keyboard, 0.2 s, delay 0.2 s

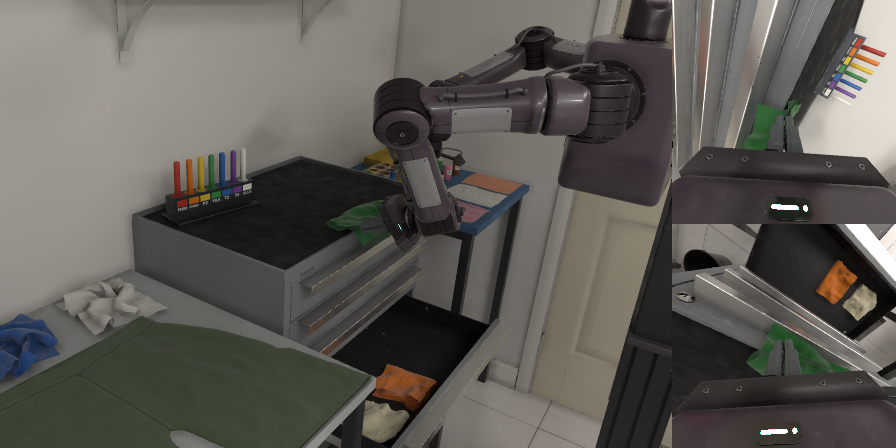R 226 554 1483, -21 98 1, 9 3 -100, 2. L 108 554 1308, -72 43 55, -53 -85 -2, 2. Base. Camera 1545, 3 39 92, 100 -7 0

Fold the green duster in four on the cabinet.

R> z22 L> x2
